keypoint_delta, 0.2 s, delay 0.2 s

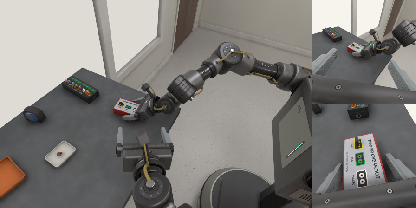R -79 653 564, -77 57 29, 35 0 94, 90. L -15 452 307, -15 32 94, 99 12 12, 110. Camera 1524, 4 73 68, 100 -5 0

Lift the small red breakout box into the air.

R500500500513499538486499463 L500500500
